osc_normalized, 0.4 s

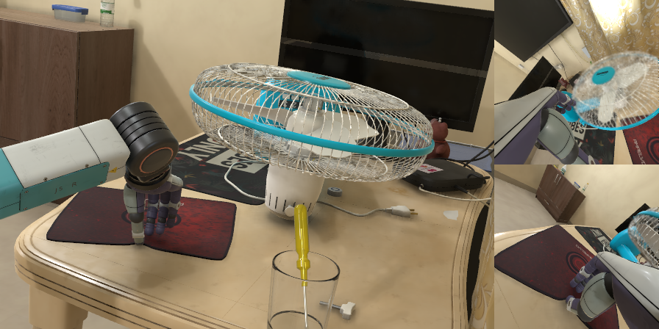R 504 -255 17, 5 10 -99, 42 90 11, 14, tips 14 30 122, 21 60 122, 4 59 123, -12 60 120, -27 62 108. L 603 -63 382, 0 0 -100, -100 0 0, 93, tips 15 10 122, 21 -103 119, 4 -105 123, -13 -106 119, -28 -102 98. Camera 267 -1095 402, 41 86 -29, 91 -40 12

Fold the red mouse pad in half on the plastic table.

[0.002, 0.004, 0.008, 0.000, 0.000, 0.000, 1.00, 0.000, 0.027, 0.001, 0.000, 0.000, 0.000, 0.000, -0.016, 0.000, 0.000, -0.024, 0.000, -0.001, -0.019, 0.000, 0.000, 0.000, 0.000, 0.000, 0.000, 0.000, -1.00, 0.000, 0.000, 0.000, 0.000, 0.000, 0.000, 0.000, 0.000, 0.000, 0.000, 0.000, 0.000, 0.000, 0.000, 0.000]
